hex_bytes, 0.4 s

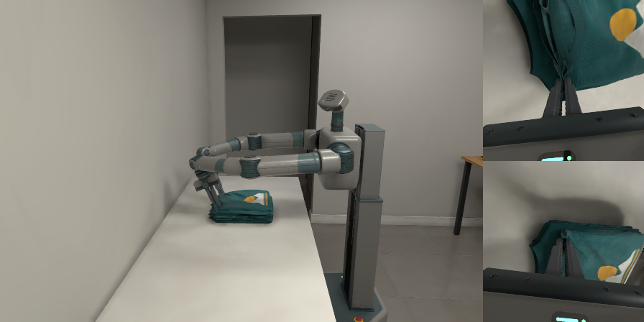R -128 731 1945, 37 93 -4, 93 -37 -5, 6. L -139 729 1744, 37 93 -1, 93 -37 -6, 7. Base. Camera 819, 0 27 96, 100 1 0

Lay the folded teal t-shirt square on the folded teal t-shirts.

7FF7BA7FF8A080D802CF88027B48038A1800804B06800800800
